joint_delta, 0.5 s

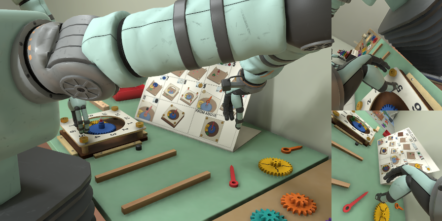R joints 48 105 -60 117 118 -35 -10, 421 -371 152, 1 0 -100, 80 60 0, 42, tips 13 12 105, 20 66 105, 6 66 106. L joints 123 34 -144 110 17 34 34, 352 66 86, 0 -1 -100, 51 86 -1, 42, tips 14 -12 104, 20 -66 106, 5 -67 105. Torso joints 267. Base. Camera -313 -547 461, 84 42 -36, 44 -90 -2

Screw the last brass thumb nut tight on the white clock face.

R499499499499499501499499t500500500i500500500m500500500 L473610521557552361619498t499499500i501500499m500502500 T501 B500500500
